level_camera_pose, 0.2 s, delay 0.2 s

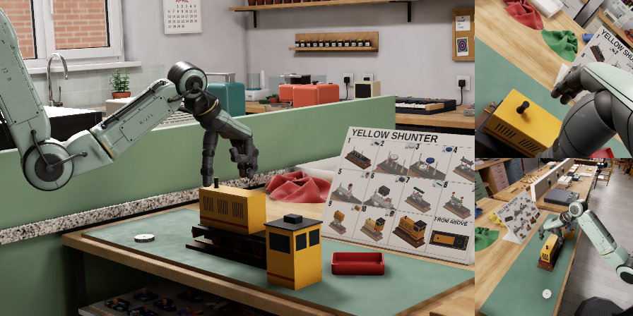R -35 335 1763, 1 100 0, 72 0 69, 104, tips 20 -6 149, 31 117 150, 9 118 150, -13 48 79. Camera 532, -1 17 99, 100 4 0
R491584691501600500572500569104t500500500i500500500m500500500r500500500

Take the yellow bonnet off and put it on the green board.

R493591692501600500572500569090t500509500i500492500m500492500
